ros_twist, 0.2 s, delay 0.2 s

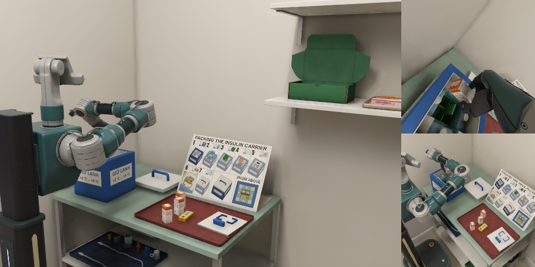R 463 201 230, 2 -11 -99, 100 6 1, 15, tips 15 26 124, 15 66 126, 7 44 64, -10 41 58, -22 41 52. Base. Camera -716 -1089 677, 83 52 -22, 54 -84 2

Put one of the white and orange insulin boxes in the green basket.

twist: {linear: {x: -0.001, y: 0.001, z: 0.006}, angular: {x: 0.00, y: 0.00, z: 0.00}}
gripper: {position: 0.000}
thumb: {thumb_x: 0.000, thumb_y: 0.000, thumb_z: 0.000}
index: {index_x: 0.000, index_y: 0.000, index_z: 0.000}
middle: {middle_x: 0.000, middle_y: 0.000, middle_z: 0.000}
ring: {ring_x: 0.000, ring_y: 0.000, ring_z: 0.000}
little: {little_x: 0.000, little_y: 0.000, little_z: 0.000}
cmd_vel: {linear: {x: 0.000, y: 0.000}, angular: {z: 0.00}}
